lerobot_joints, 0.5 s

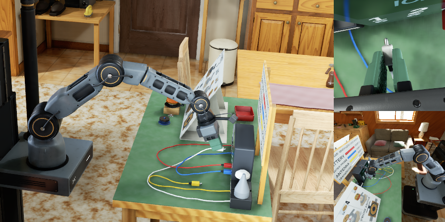R joints -12 42 72 -5 41 12, 684 116 75, 41 2 -91, 5 -100 0, 13. Torso joints 378. Base. Camera 775 -1732 1056, -14 90 -42, 98 18 5
{"j1.pos": -11.5, "j2.pos": 42.1, "j3.pos": 72.5, "j4.pos": -5.0, "j5.pos": 41.3, "j6.pos": 11.5, "grip.pos": 13, "t1.pos": 377.6, "forward.pos": 0.0, "left.pos": 0.0, "turn_left.pos": 0.0}

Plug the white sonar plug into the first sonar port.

{"j1.pos": -11.7, "j2.pos": 45.3, "j3.pos": 70.1, "j4.pos": -5.3, "j5.pos": 39.9, "j6.pos": 11.7, "grip.pos": 0, "t1.pos": 377.6, "forward.pos": -0.1, "left.pos": 0.0, "turn_left.pos": 0.0}
